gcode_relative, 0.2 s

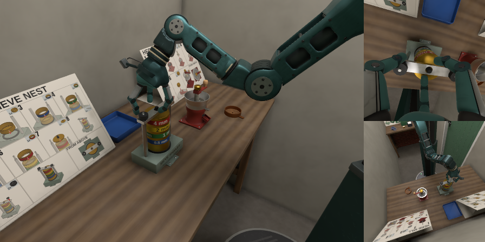R 347 440 215, 18 6 -98, 41 -91 2, 62, tips 0 -51 152, 28 16 152, -29 17 152. Base. Camera -284 537 577, 79 -25 -55, -28 -96 3

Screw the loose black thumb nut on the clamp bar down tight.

G91 G1 X-18.2 Y21.6 Z0.3 A-1.2 B1.9 C6.9 S19.9
M100 (thumb) 0.0 23.8 -5.0
M100 (index) -25.5 -15.6 -11.2
M100 (middle) 25.6 -15.7 -10.2
